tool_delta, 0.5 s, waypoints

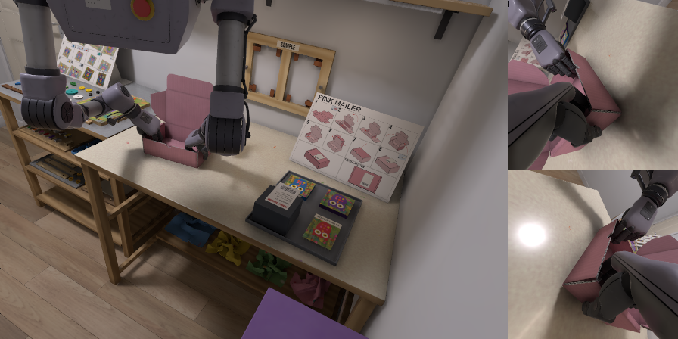R -137 651 1002, 21 92 33, -93 8 36, 26, tips 15 26 124, 22 67 125, 5 67 126, -11 41 70, -27 38 60. L -341 643 1062, -4 91 40, -97 -13 22, 3, tips 13 -36 124, 21 -54 122, 5 -55 120, -12 -43 56, -28 -40 51. Base. Camera 676, 7 56 82, 99 -12 0

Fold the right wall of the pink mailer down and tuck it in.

R506499507503501499485t500503500i500500501m500500500r500499499l500500500 L507500505499501500497t507467485i499510495m500511495r500499501l500500500 B500500500
